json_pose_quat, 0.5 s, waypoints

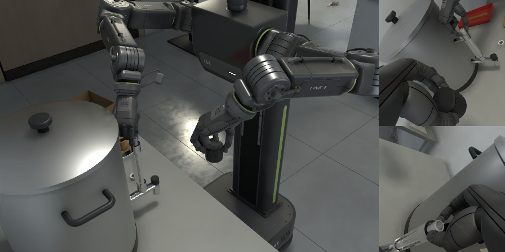R 560 118 263, 0 0 -100, 75 66 0, 6, tips 15 26 104, 13 51 105, 5 38 53, -8 36 47, -18 35 43. L 503 352 342, 0 0 -100, -66 75 0, 31, tips 12 -16 104, 20 -60 105, 5 -60 104, -9 -36 47, -18 -35 43. Base. Camera 957 815 875, -52 -62 -59, -74 67 -4
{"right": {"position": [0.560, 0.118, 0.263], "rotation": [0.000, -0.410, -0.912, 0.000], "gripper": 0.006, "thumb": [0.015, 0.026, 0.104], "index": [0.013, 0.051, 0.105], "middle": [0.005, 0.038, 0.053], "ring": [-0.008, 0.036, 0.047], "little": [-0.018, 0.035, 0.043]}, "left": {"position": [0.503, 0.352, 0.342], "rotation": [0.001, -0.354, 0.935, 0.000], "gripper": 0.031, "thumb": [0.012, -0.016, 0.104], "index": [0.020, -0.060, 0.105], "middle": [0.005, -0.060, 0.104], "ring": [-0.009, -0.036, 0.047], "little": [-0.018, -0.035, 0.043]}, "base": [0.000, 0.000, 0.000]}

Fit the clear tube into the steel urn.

{"right": {"position": [0.559, 0.116, 0.279], "gripper": 0.015, "thumb": [0.013, 0.020, 0.104], "index": [0.012, 0.057, 0.105], "middle": [0.005, 0.038, 0.058], "ring": [-0.008, 0.035, 0.050], "little": [-0.018, 0.034, 0.046]}, "left": {"rotation": [0.001, -0.358, 0.934, -0.002], "gripper": 0.017, "thumb": [0.014, -0.032, 0.101], "index": [0.019, -0.051, 0.103], "middle": [0.005, -0.054, 0.103]}}
